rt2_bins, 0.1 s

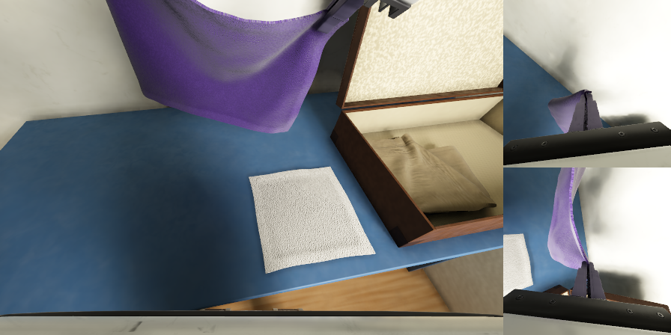R 557 -132 374, 68 24 -70, 74 -17 66, 3. L 564 233 497, 80 2 -61, 53 -51 68, 3. Base. Head 0 52. Camera 146 0 479, 62 0 -78, 0 -100 0

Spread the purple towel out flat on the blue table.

0 127 123 131 122 126 126 255 125 126 122 120 129 134 254 128 128 128 128 128
